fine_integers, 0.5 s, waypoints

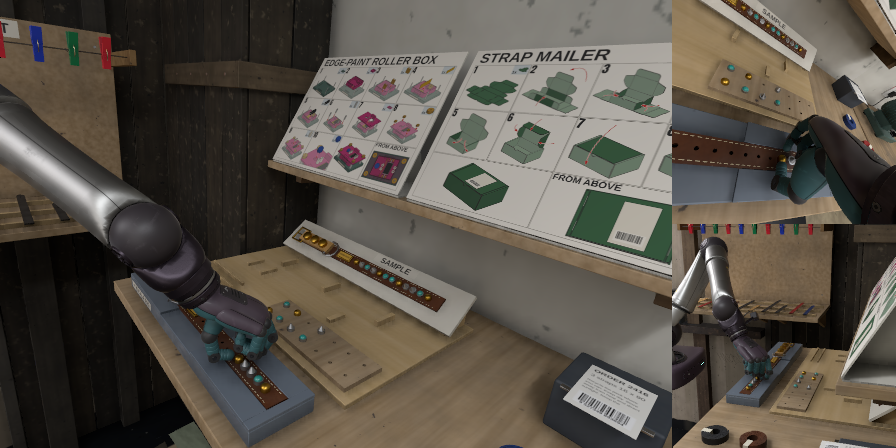R 467 -184 29, 0 0 -100, 90 -43 0, 9, tips 18 29 107, 18 62 109, 7 45 63, -10 43 56, -22 41 51. Base. Camera 207 -605 402, 69 66 -30, 71 -70 8
46718,-18449,2939,26527,16822,-8,913,1776,2919,10687,1788,6163,10869,677,4502,6277,-1000,4311,5598,-2229,4131,5088,0,0,0

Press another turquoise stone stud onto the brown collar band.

56956,-18762,4106,26523,16819,-15,1056,1775,2873,10604,1738,6575,10812,577,4393,7358,-989,4095,6432,-2143,3966,5776,-2,-3,4
